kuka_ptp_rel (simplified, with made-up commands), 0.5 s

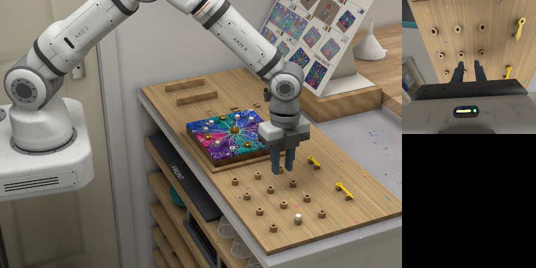R joints 26 43 90 0 48 55, 596 -258 87, -1 1 -100, 99 16 0, 25. Torso joints 555. Base. Camera 115 -1494 952, 20 84 -51, 97 -24 -2

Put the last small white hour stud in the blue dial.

PTP_REL {A1 8.23, A2 8.77, A3 -11.91, A4 -0.07, A5 3.13, A6 -8.18}
